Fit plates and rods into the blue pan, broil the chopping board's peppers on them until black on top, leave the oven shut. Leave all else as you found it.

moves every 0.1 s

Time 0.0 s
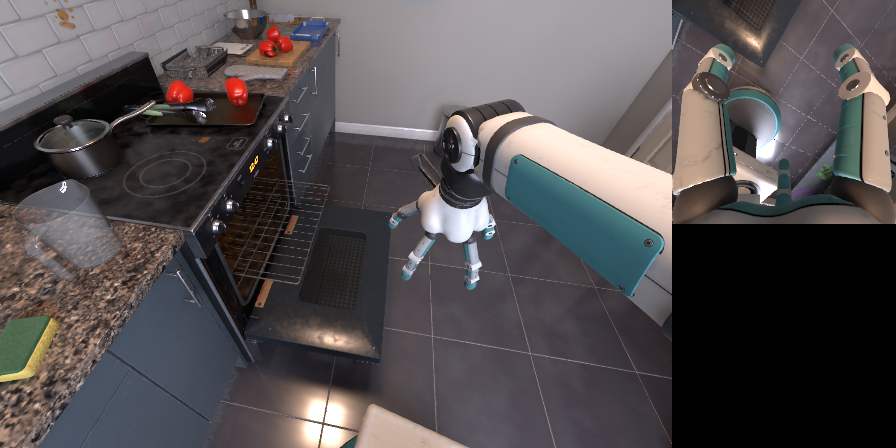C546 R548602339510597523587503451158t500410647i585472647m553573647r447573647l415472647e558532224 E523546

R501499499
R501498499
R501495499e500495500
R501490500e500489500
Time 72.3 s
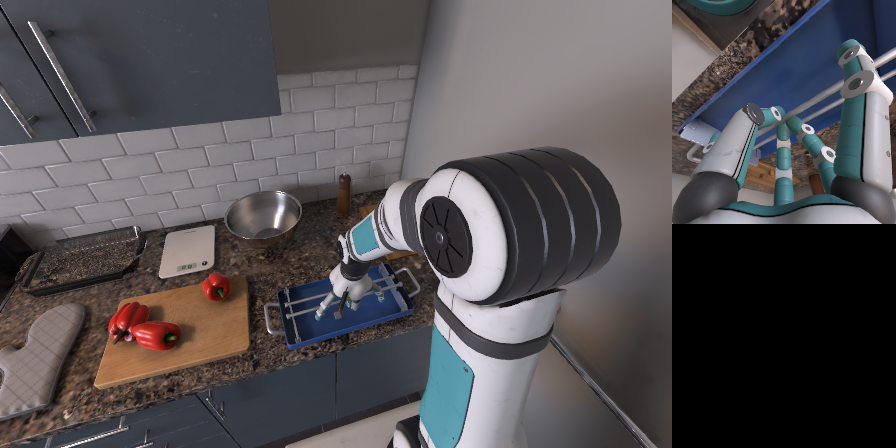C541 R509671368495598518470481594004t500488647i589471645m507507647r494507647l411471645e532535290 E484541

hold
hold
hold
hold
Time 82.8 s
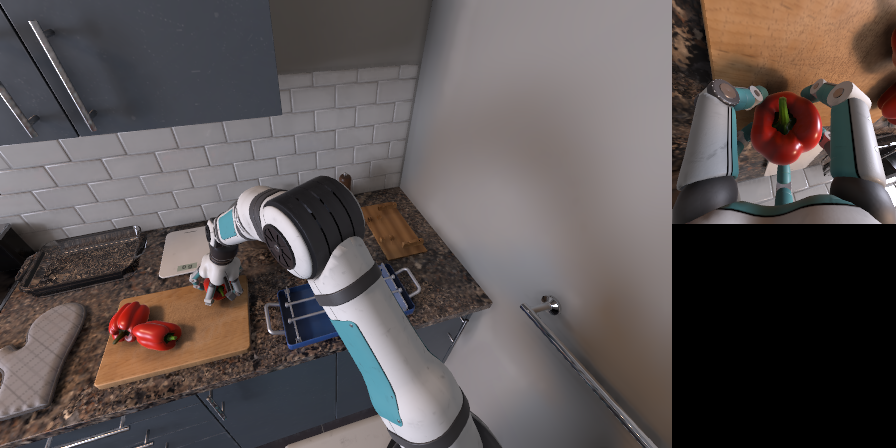C541 R415676380466594507415467540069t500457647i541487646m523533646r474535647l462487646e495558315 E484541

R503474500i487502497m494490497r509489496l511505496
R511464499
R523462499
R539473500500499500500
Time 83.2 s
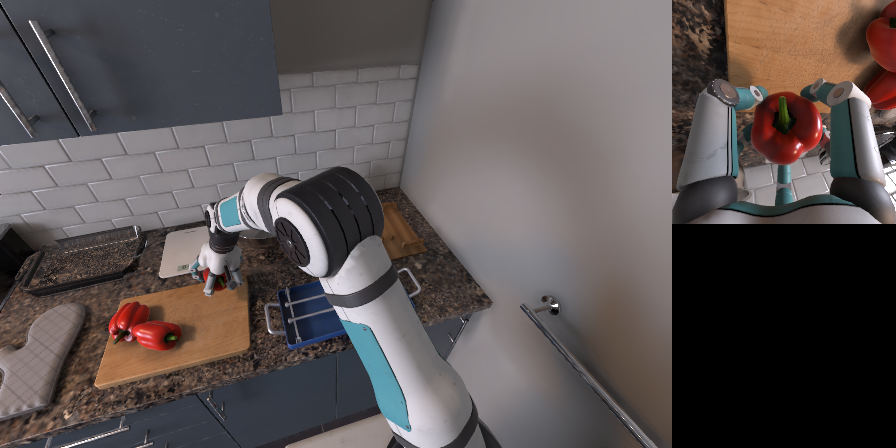C541 R420663380466594507415466540068t500456647i541487646m524532646r475535647l462488646e501552311 E484541

R551488501501497500500
R557497501502493499500
R557497500503488499500
R556497500504483499500
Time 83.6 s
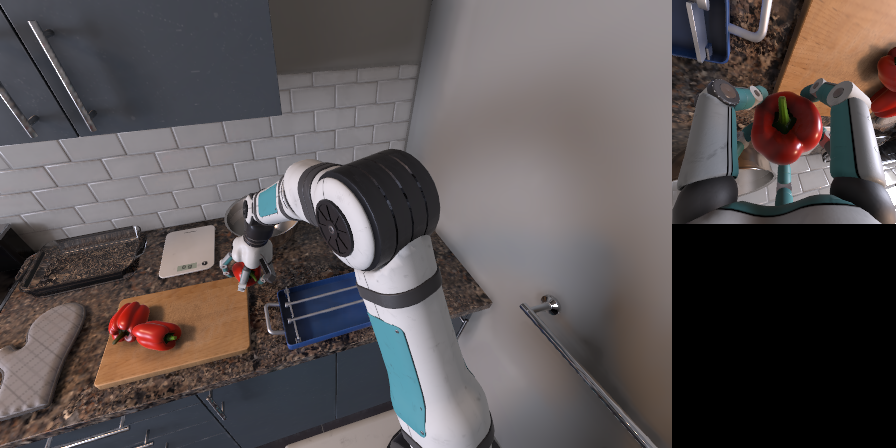C541 R442660381466594506411466530068t500457647i541487646m524532646r475535646l462488646e512545307 E484541

R557498500505479498500
R557498500506478497500m492492497l510503497
R557498500506478498500
R557498501506478498500
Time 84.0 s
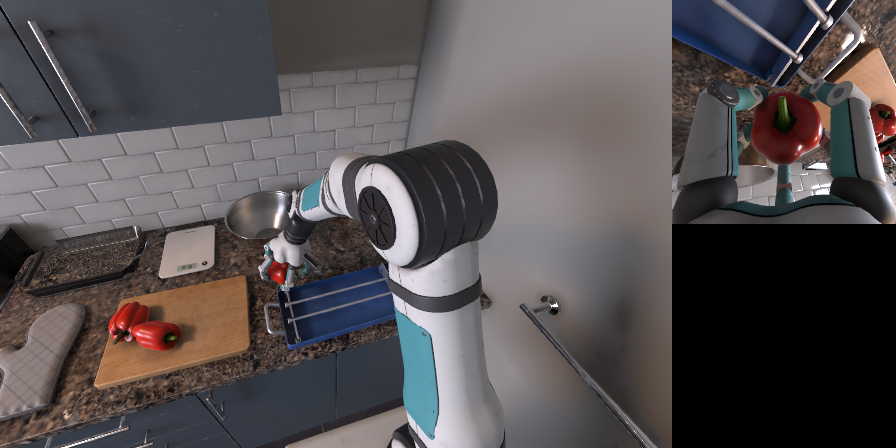C541 R466659381466594504406466498068t500457647i541487646m524532646r475535646l462487646e522541304 E484541

R557498501505477497500
R557497501506477497500
R557498500506478498500
R557498500506478498500
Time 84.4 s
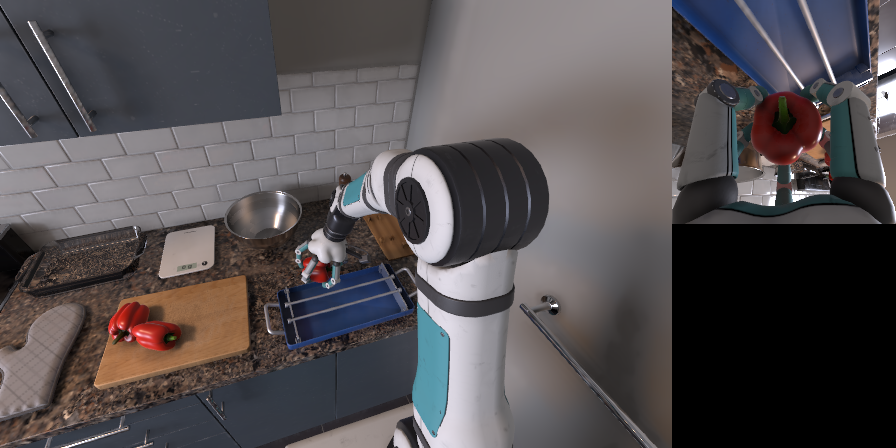C541 R491659382468595501411471464068t500457647i541487646m524532646r475535646l462487646e530539301 E484541

R557498501506477498500
R557498501505477497500
R556500500505479497500
R551508500505484498500t500511497i487502497r507488497
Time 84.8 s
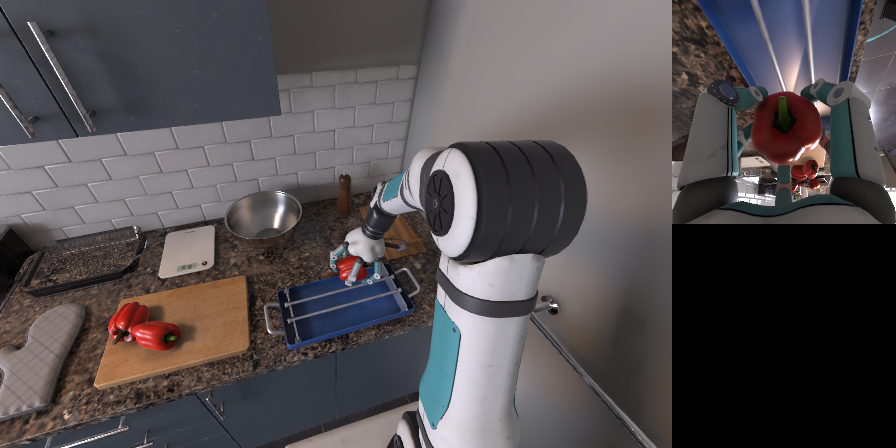C541 R515659382471596499427477435068t500457647i541487646m524532646r475535646l462487646e536538301 E484541

R546516500503490499500
R534518501501495499500
R521515500
R510508499
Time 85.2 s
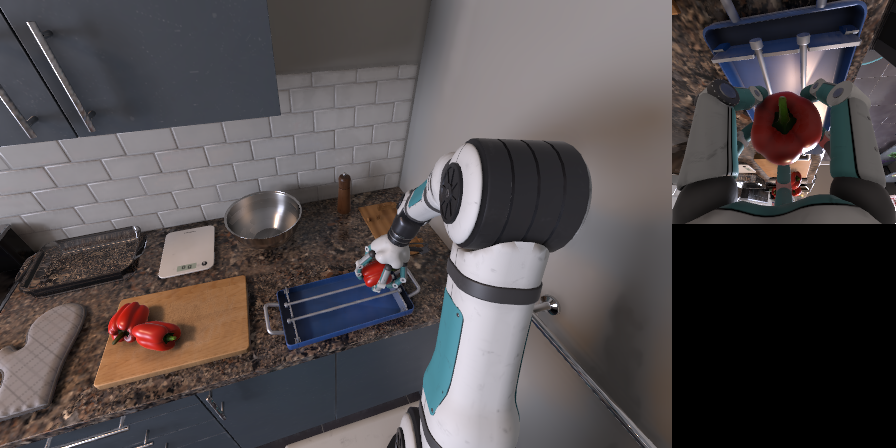C541 R530666382472596498434479428068t500457647i541487646m524532646r474535647l462487646e540540306 E484541

hold
hold
hold
hold
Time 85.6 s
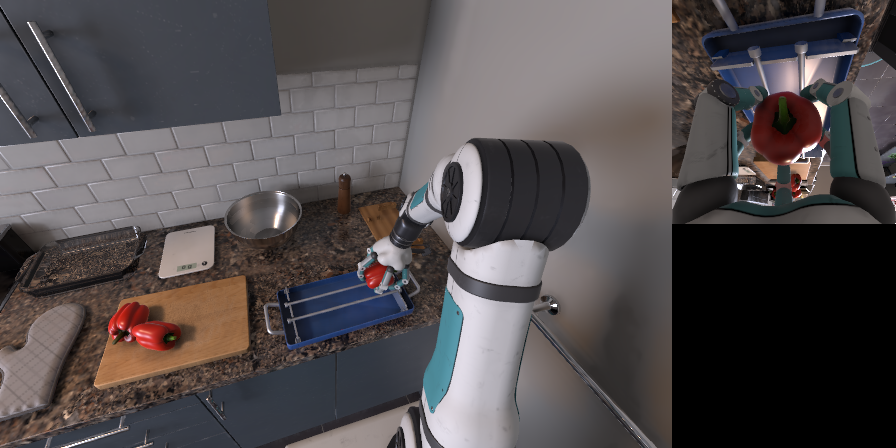C541 R531667382472596498434480428068t500457647i541487646m524532646r474535647l462487646e541540306 E484541

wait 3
R500499499
hold
Ri487501497
hold
hold
R500500500
R500502500
R501504499
